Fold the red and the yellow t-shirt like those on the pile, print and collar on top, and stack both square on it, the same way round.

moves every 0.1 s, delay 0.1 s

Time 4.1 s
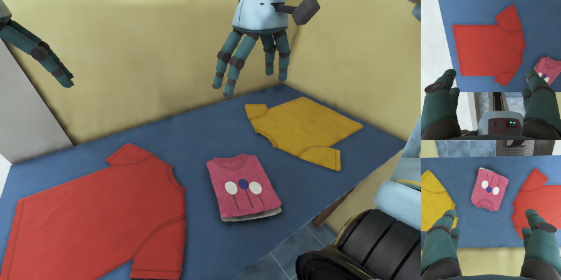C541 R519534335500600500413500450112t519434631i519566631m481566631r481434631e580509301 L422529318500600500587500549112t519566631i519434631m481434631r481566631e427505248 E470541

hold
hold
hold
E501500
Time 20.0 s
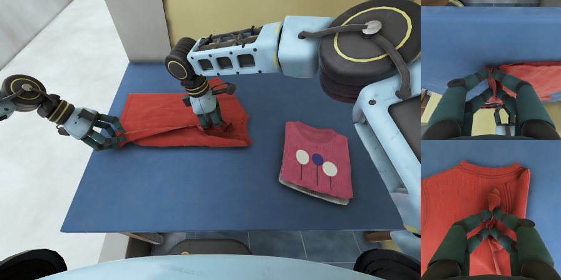C556 R502608340530595500500500400000t518494631i519510631m481506632r481490631e546531302 L430611325558581499501501600000t518507631i519491631m481499630r481515630e374548255 E500556

R502485489498500506500 L501491494497500511500
R502486490497500507500 L501492494496500512500
R502488490497500507500 L501493495496501513500
R502491491497500507500 L502495495495501513500
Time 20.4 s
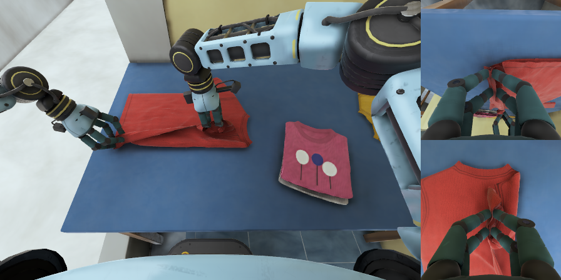C556 R502604337523597498500498400000t518494631i519510631m481506632r481490631e552527301 L430608323548588496500504600000t518507631i519491631m481499630r481515630e374546256 E500556

R502495491496501507500 L502496496494501514500
R502497492495501507500 L502498496493502515500
R502499493494501507500 L503498496491502516500
R502500494494501508500 L503498497490503517500e515484530
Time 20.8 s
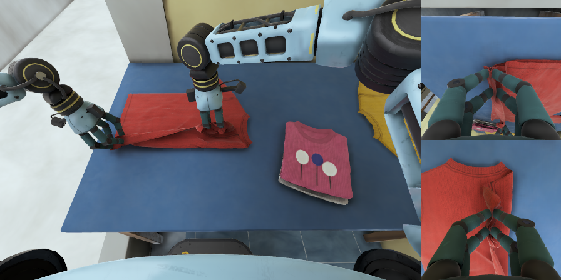C556 R502602335515599493499493400000t518494631i519510631m481506632r481490631e557526301 L430607322533594489501511599000t518507631i519491631m481499630r481515630e375544260 E500556

R501500494493501508500 L503499497488503517500
R502501495492501507500 L502499498487503516500
R501501496492501506500 L502499498486503514500
R501502497492501505500e502507502 L502499499486503511500
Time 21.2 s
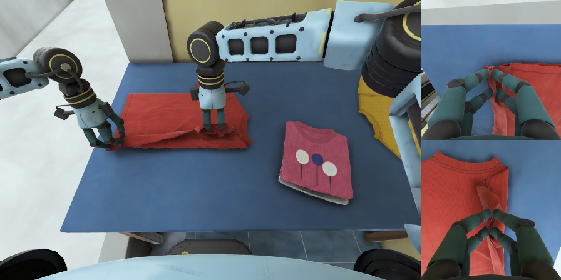C556 R502602333506599485499485401000t518494631i519510631m481506632r481490631e561528302 L430607321515596475501525597000t518507631i519491631m481499630r481514630e380539270 E500556

R501503499492500504500 L502501500486503508500
R501505500492500503500 L502502501486503506500
R501507502492500502500 L501503502487502505500
R501509503493501502500 L501504503487502504500
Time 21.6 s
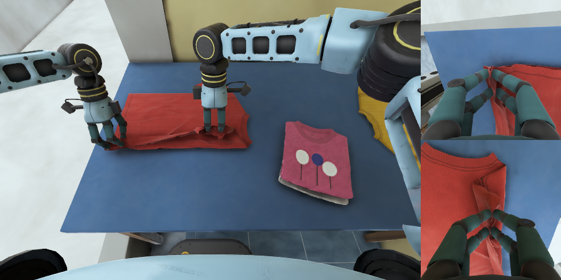C556 R502603333502597476500476403000t518494631i519510631m481506632r481490631e562531303 L430608321505591459501541591000t518507631i519491631m481499630r481514630e387537279 E500556

R501510504494501502500 L501504504487501503500
R501511505495500501500 L501505504488501502500
R502512506495500501500 L501505504489501502500
R501512506495500501500 L501505504489501501500
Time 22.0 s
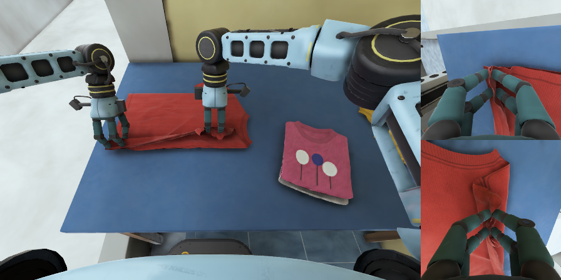C556 R502607334500595469500469405000t518494631i519510631m481506632r481490631e560536304 L430609322501584446500554584000t518507631i519491631m481499630r481514630e394538286 E500556

R501511505495500500500 L501505504490501501500
R501509504496500500500 L501504503491501501500
R501506503 L501503501
L501501500
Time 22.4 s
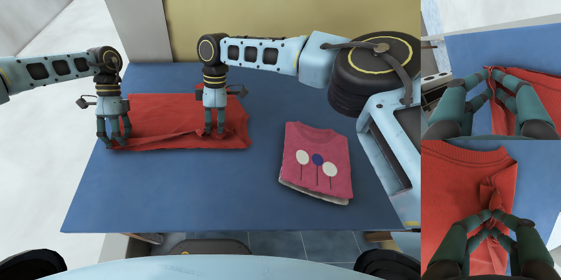C556 R502610336500593463500463407000t518494631i519510631m481506632r481490631e556541304 L430611323500578437501563578000t518507630i519491632m481499630r481514629e399541291 E500556

hold
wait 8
Rt500528481i500461470m500461467r500539470 Lt500473483i500540469m500534471r500465477
R501499499t500518489i500472482m500472480r500528482 L501499499500499500500t500483490i500529481m500522483r500474486
Rt500499497i500494495m500496494r500506495 L501498499t500501498i500506495m500498497r500493497
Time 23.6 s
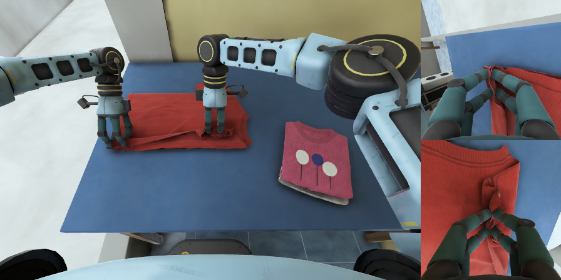C556 R502611336500593463500463407000t518494631i519510631m481506632r481490631e555542304 L430611323499577436501564577000t518507630i519491632m481499630r481514629e401542293 E500556

R501499500t500486500i500510500m500513499r500490500 Lt500513501i500490500m500482501r500506502
R501499500t500485500i500513500m500515499r500487500 L500498499t500514501i500487500m500480501r500508502
R501499501501501500500t500486501i500514502m500516501r500486502 L500498500501500500500t500513501i500486501m500481501r500510502
R501499501t500495501i500507501m500508501r500493501 Lt500505500i500493500m500492501r500505501
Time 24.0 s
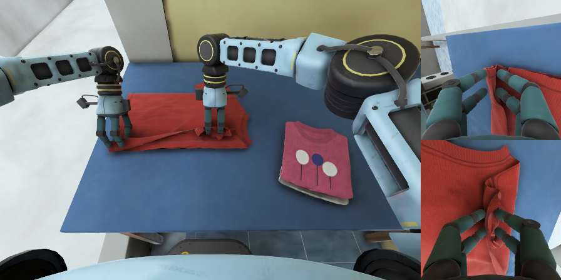C556 R502611337500593463500463407020t518481631i519518631m481517631r481482630e555542304 L430611323500577436500564577021t518519631i519483631m481483631r481518631e401542292 E500556

R501499502502501500500t500499500i500502500m500502500r500498500 L501498500502500500500t500501500i500498500m500498500
R501499503502500500500t500501500r500501500 L501498500502500500500i500502500r500499500
R501499503503500500500i500499500m500499500 L501498501502500500500t500496499i500507498m500506498r500493498
R501499504503500500500 L501498501503500500500t500493498i500512497m500511497r500488497
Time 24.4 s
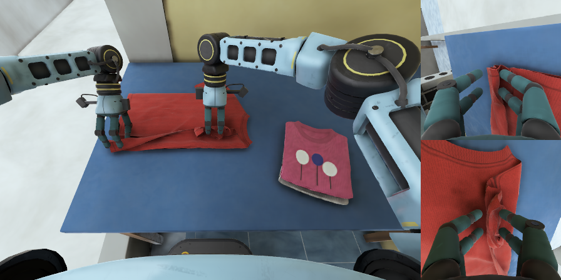C556 R502611338500594465499465406027t518478631i519522631m481522631r481478631e555542304 L430610324500578438500562578026t518522631i519479631m481478631r481521631e400542292 E500556

R501499505503500500500 L501499502503500500500t500492498i500511497m500511497r500488497
R501499507504500500500 L501499503506500500500t500496499i500506498m500506499r500494498
R501499508506500500500 L501500504509500500500t500499500i500501500m500501500r500499500
R501500511508500500500 L501500507514500500500t500500501i500499501m500498501r500502501
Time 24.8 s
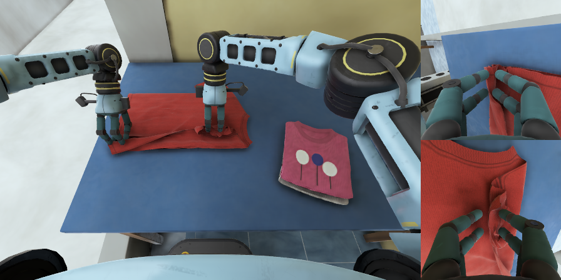C556 R502611340500595468499468405026t518479631i519521631m481521631r481479631e555541304 L430610325500581441500559581009t518515629i519490628m481488628r481510628e399541292 E500556

R501500514510500500500e499495499 L501500509518500500500t500501501i500497502m500497502r500503502
R501500517511500500500e498493498 L500500510520500500500
R501500518512500500500 L500500511521500500500r500502501
R501500519511500500500 L501500512520500500500t500506501i500491501m500494501r500509501
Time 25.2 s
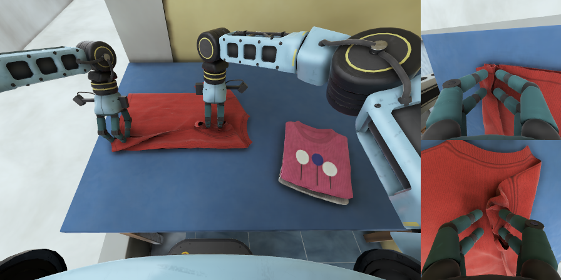C556 R502611345500598479499479402026t518479631i519521631m481521631r481479631e555540304 L430611329500591458500542591012t518515630i519487630m481485630r481513630e395539288 E500556

R501500520511500500500 L501499513518500499500i500492501m500494501r500508501e491493490
R501500522510500501500 L502500514516500499500
R501499523510500501500 L501500515515500500500
R501499522509500500500 L501500515514500500500
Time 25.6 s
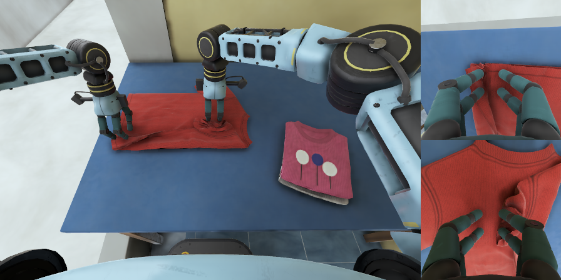C556 R502611353500600490499490400026t518479631i519521631m481521631r481479631e554539304 L430611334501597478500522597025t518521631i519480631m481480631r481520631e391536284 E500556

R501499521508500500500 L501500515513500500500
R501499518506500500500 L501499513511500500500
R501499514504500500500 L501499512509500500500
R501496510 L501496510506500500500
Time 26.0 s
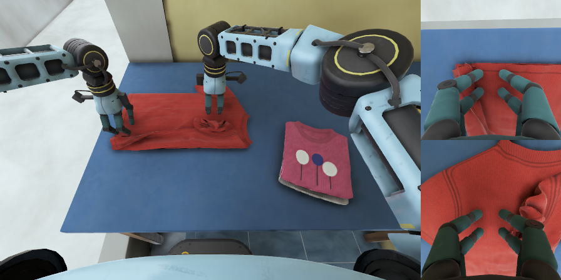C556 R502611360500600498499498400026t518479631i519521631m481521631r481479631e552540304 L430612339501600492500508600025t518521631i519480631m481479631r481520631e390536282 E500556

R501493507 L501492509505500500500
R501487506 L501487508504500500500
R501483504 L501482508
R501480503 L500479507502500500500
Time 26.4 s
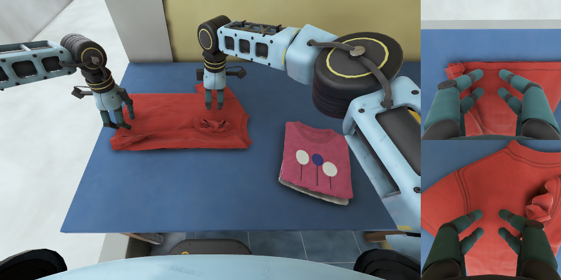C556 R502608363500600499499499400026t518479631i519521631m481521631r481479631e549541304 L430609343501600497500503600025t518521631i519480631m481479631r481520631e390535282 E500556

R501478502 L500477506502500500500
R501477502 L501477505
R501477501 L501477504
R501479500e494491497 L501477503501500500500
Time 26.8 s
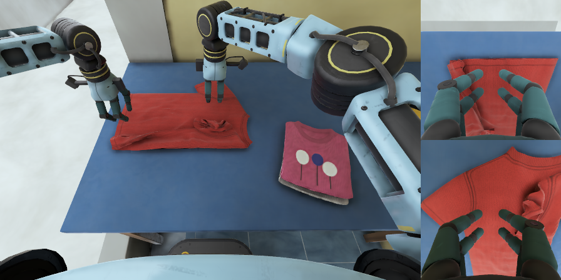C556 R502601365500600500499500400026t518479631i519521631m481521631r481479631e548539303 L430602345501600499500501600025t518521631i519480631m481479631r481520631e390533281 E500556

R502481499 L501479502
R501486499 L501486501
R501493498 L501492501
L501497500
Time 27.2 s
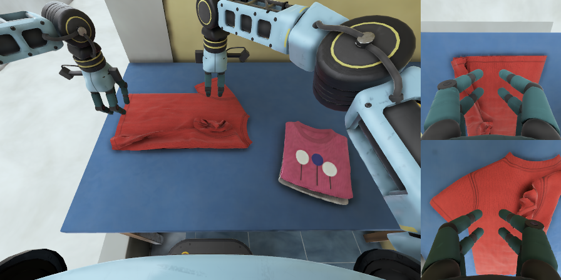C556 R502596365500600500499500400026t518479631i519521631m481521631r481479631e547536303 L430596346501600500500500600025t518521631i519480631m481479631r481520631e390532281 E500556

hold
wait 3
R501499498
R502499497
hold
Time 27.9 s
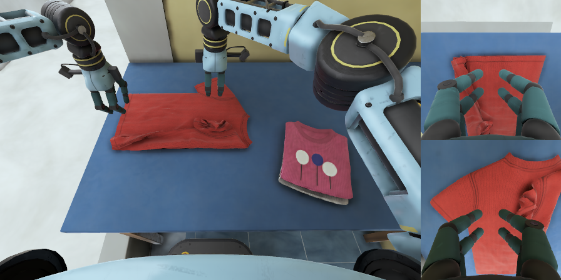C556 R502596365500600500499500400026t518479631i519521631m481521631r481479631e547535303 L430596347501600500500500600025t518521631i519480631m481479631r481520631e390531281 E500556

hold
hold
hold
R501501487t500510500i500495500m500490500r500510500 L500501491t500490500i500509500m500505500r500495500
R501502474 L500503483
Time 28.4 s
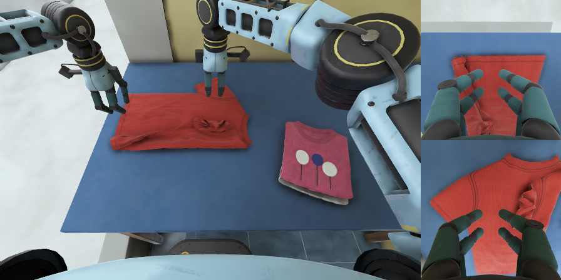C556 R502596364500600500499500400026t518479631i519521631m481521631r481479631e547535303 L430596346501600500500500600025t518521631i519480631m481479631r481520631e390531281 E500556

R501503465t500505500i500495500m500495500r500505500 L500504477500500501500t500495500i500504500m500505500
R501503462t500503500i500495500m500496500r500504500 L500505475t500497500i500504500m500505500r500495500
R501504463t500502500i500495500e523485495 L500506477m500505500r500495500
R501505466t500503499i500497499m500496499r500504499 L499507478t500499500i500501500m500502500r500498500e491502488
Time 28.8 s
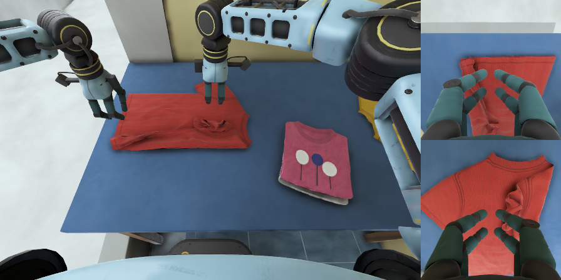C556 R502597354500600500499500400011t518487631i519515631m481513631r481487631e556530303 L430597340500600500500500600009t518512631i519487631m481485631r481515631e387532278 E500556

R501505468t500507497i500491496m500490496r500510496 L500507480t500495498i500506498m500506498r500494498
R502506470t501500500i500498500m500499500r500501500 L500506480t500499500i500501500m500501500r500499500
R502506472t500498501i500500501m500502501r500498501 L500506482t500497499i500505498m500505498r500495498
R501507475 L500507483t500502501i500498501m500500501r500500501
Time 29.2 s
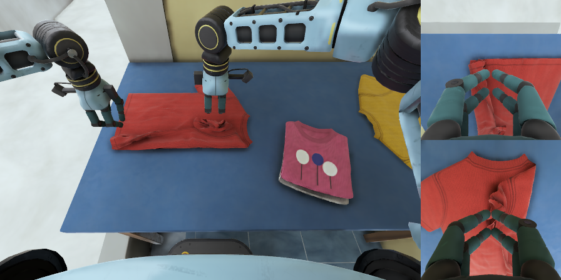C556 R502598344500600500499500400002t519491630i519509630m481508630r481492630e562526301 L429599333500600500500500600003t518509630i519490630m481489630r481511630e384533273 E500556

R501507478 L500507485r500501501
R501507481500499500500 L500507486
R501507484 L500507488
R501507487e502498499 L501508490
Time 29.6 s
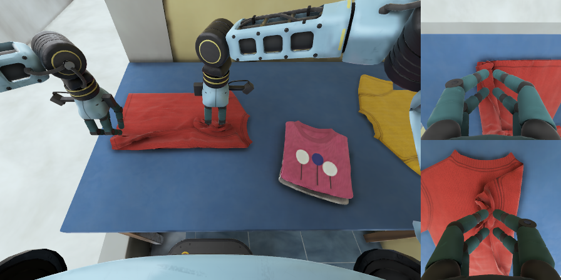C556 R502601337500600500499500400006t518489631i519511631m481511631r481489631e566525300 L429602329500600500500500600005t518511631i519489631m481489631r481511631e381534270 E500556

R501508489e500499500 L501508492
R501510492e499500500 L501509493
R501512493 L500510493
R501513494 L501511494
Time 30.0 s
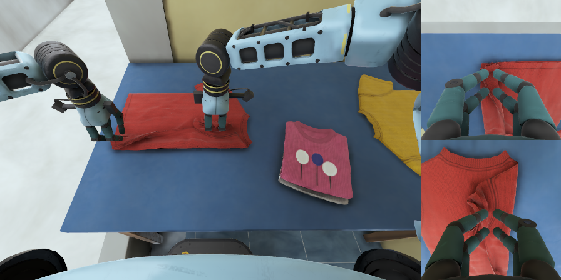C556 R502604334500600500500500400006t518489631i519511631m481511631r481489631e566524300 L429605326500600500500500600006t518511631i519489631m481489631r481511631e380536269 E500556

R500513495 L501512495
R501514495 L501511495
R501513496 L501510496
R501511497 L501508496
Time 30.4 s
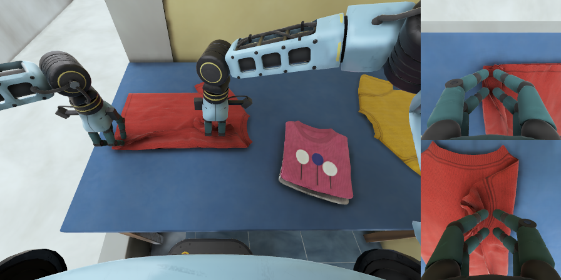C556 R502609332500600500500500400006t518489631i519511631m481511631r481489631e566526300 L429609325500600500500500600006t518511631i519489631m481489631r481511631e380537269 E500556

R501508498 L501506498
R501505499 L500504499
R501502501 L500502501
R501501504 L500501502e501504503
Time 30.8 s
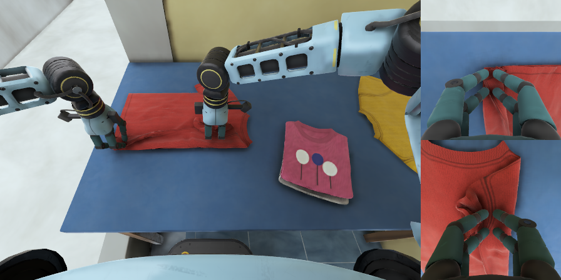C556 R502611332500600500500500400006t518489631i519511631m481511631r481489631e566527301 L429611324500600500500500600006t518511631i519489631m481489631r481511631e380538269 E500556

R501500508 L501500504e502504505
R501500511 L501500506
R501500514 L501500508
R501500515 L501499510
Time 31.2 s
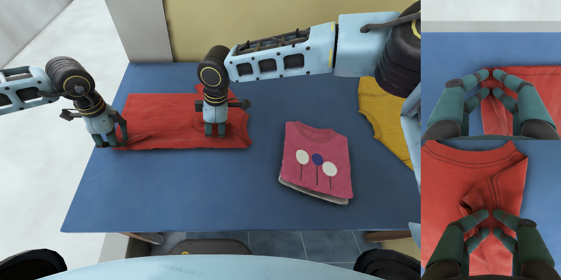C556 R502612335500600500500500400006t518489631i519511631m481511631r481489631e565528302 L429612326500600500500500600006t518511631i519489631m481489631r481511631e380539270 E500556

R501500517 L501499511
R501500518 L501499512
R501500519 L501499512
R501500519 L501499512
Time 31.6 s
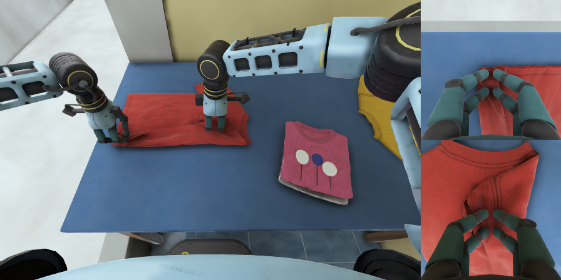C556 R502612341500600500500500400006t518489631i519511631m481511631r481489631e563531302 L429612330500600499500501600006t518511631i519489631m481489631r481511631e382539272 E500556

R501499518e489505502 L501500511
R501500516 L501500510
R501499516 L501500510
R501500516 L501499510
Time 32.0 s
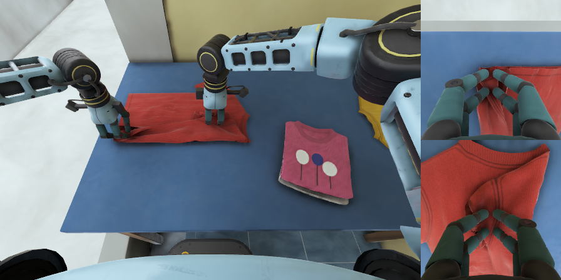C556 R502612347500600500500500400006t518489631i519511631m481511631r481489631e560533303 L429612334500600499500501600006t518511631i519489631m481489631r481511631e383538275 E500556

R501500517 L501499510501500501500
R501500517 L501499510
R501500517 L501499510
R501499517 L501499510
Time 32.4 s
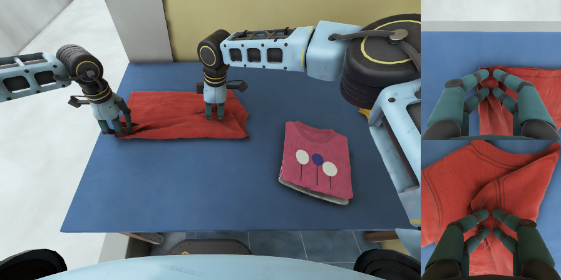C556 R502612353500600500500500400006t518489631i519511631m481511631r481489631e557536304 L429612338500600500500500600006t518511631i519489631m481489631r481511631e385538277 E500556

R501499517 L501500510
R501499517 L501500510
R501500515 L501500510
R501500514 L501499510
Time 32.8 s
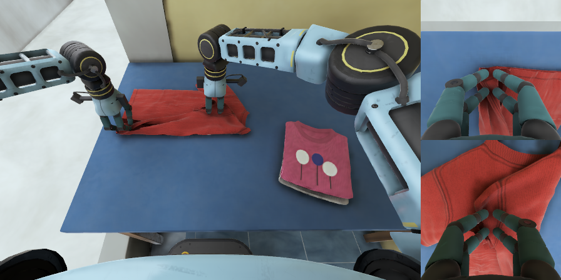C556 R502612359500600500500500400006t518489631i519511631m481511631r481489631e554539304 L429612341499600500500500600006t518511631i519489631m481489631r481511631e387538280 E500556

R501500511 L500499510
R501499509 L501499510
R501497507 L501497509m500499500
R501494506 L501495509
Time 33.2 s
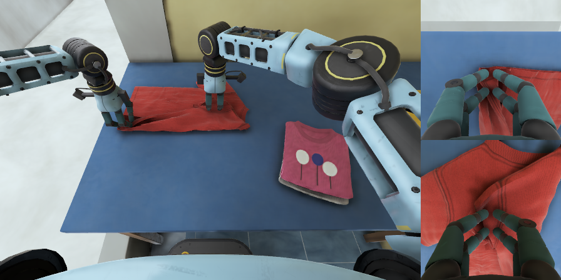C556 R502612363500600500500500400006t518489631i519511631m481511631r481489631e549542304 L429612345500600500500500600006t518511631i519489631m481489631r481511631e389538282 E500556

R501491504 L501490508
R501487503 L500486508
R501482503 L501482508m500501500
R501479502 L501479509
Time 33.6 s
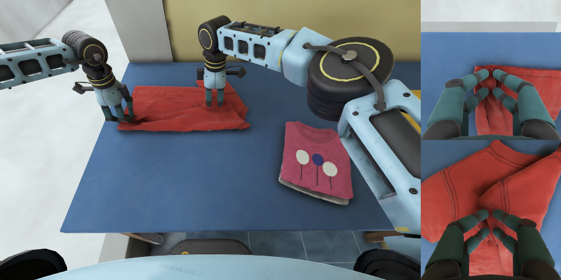C556 R502609365500600500500500400006t518489631i519511631m481511631r481489631e547542304 L429609348500600500500500600006t518511631i519489631m481488631r481511631e391538283 E500556

R501476502 L501477509
R501477500 L501477508e507490504
R501483499 L501483505
L501490502
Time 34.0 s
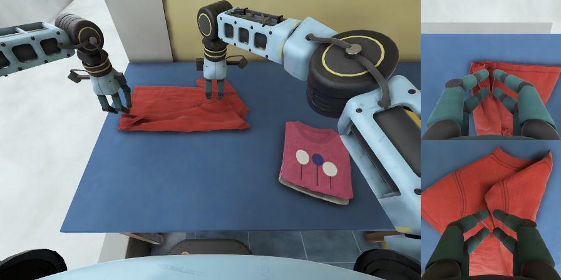C556 R502602366500600500500500400006t518489631i519511631m481511631r481489631e546540303 L429602351500600500500500600006t518511631i519489631m481489631r481511631e392536284 E500556

hold
hold
R501499499
hold
hold
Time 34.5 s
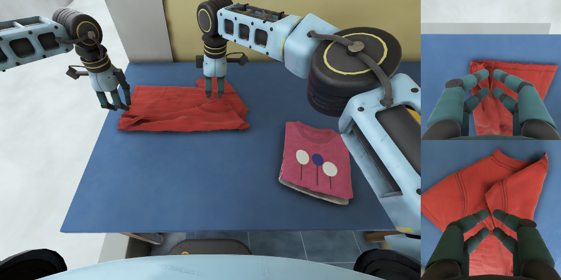C556 R502600366500600500500500400006t518489631i519511631m481511631r481489631e546539303 L429600351499600500500500600006t518511631i519489631m481489631r481511631e393534285 E500556

hold
R503500499t500488500i500512500m500512500r500488500 L502500496t500512500i500488500m500488500r500512500
R504501499 L502501493
R506502499 L503502490
R506503499r500495500e500499500 L504502489
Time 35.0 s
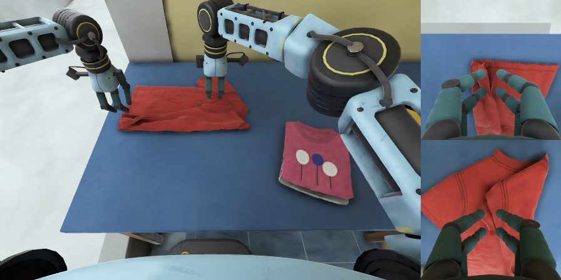C556 R502601366500600500500500400022t518480631i519518631m481518631r481482631e546539303 L429601351499600500500500600022t518519631i519481631m481482631r481518631e393534284 E500556

R506504500500501500500 L504504489500500499500
R506505500 L504505489
R506507500 L503507490
R505508499 L503507491
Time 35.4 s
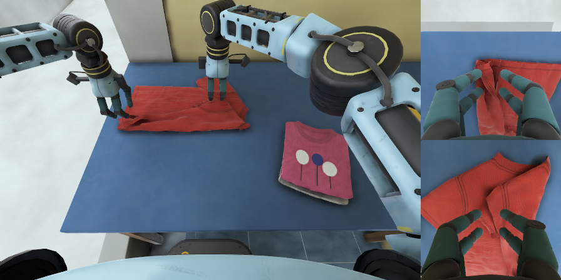C556 R504602367500600500499500400030t518477631i519523631m481523631r481477631e547539303 L430602347500600500501500600030t518523631i519477631m481477631r481523631e390535282 E500556

R504509499 L502508493
R503510499 L502510495
R503511499 L502511496
R503511499 L502511497
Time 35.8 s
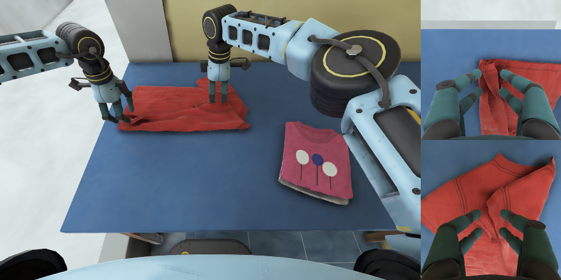C556 R505605367500600500499500400030t518477631i519523631m481523631r481477631e547540304 L431605345500600500500500600030t518523631i519477631m481477631r481523631e390536282 E500556

R502511499 L501511498
R502511499 L501511498
R501510499 L501510498
R501509498 L501509499
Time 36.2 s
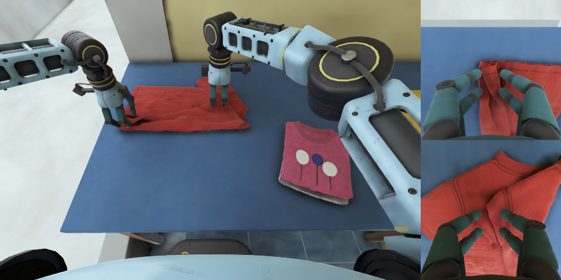C556 R505609367500600500499500400030t518477631i519523631m481523631r481477631e547543304 L431609345500600500501500600030t518523631i519477631m481477631r481523631e390537282 E500556

hold
L501502499
hold
hold
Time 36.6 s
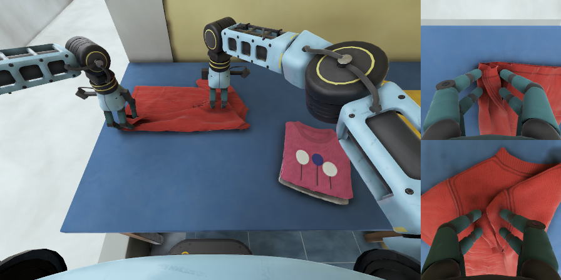C556 R505612367500600500499500400030t518477631i519523631m481523631r481477631e547544304 L431612345500600500501500600030t518523631i519477631m481477631r481523631e390538282 E500556

hold
Rt500505500i500495500m500495500r500505500 Lt500495500i500505500m500506500r500495500
hold
Rt500505500i500495500m500495500r500505500 Lt500495500i500505500r500495500
Rt500505500i500495500m500495500r500505500 Lt500495500i500505500m500506500r500495500
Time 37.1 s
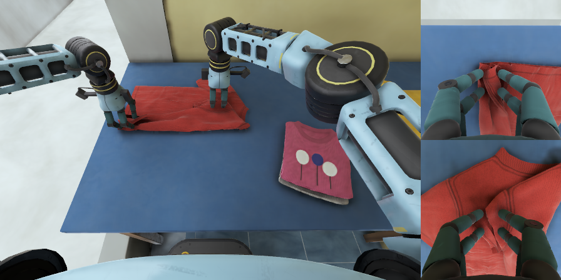C556 R505612367500600500499500400022t518481631i519519631m481519631r481481631e547544304 L431612345500600500500500600022t518519631i519481631m481482631r481519631e390538282 E500556

Rt500505500i500495500m500495500r500505500 Lt500495500i500505500m500506500r500495500
Rt500505500i500495500m500495500r500505500 Lt500495500i500505500m500506500r500495500
Rt500505500i500495500m500495500r500505500 Lt500495500i500505500m500506500r500495500
Rt500505500i500495500m500495500r500505500 Lt500495500i500505500m500506500r500495500
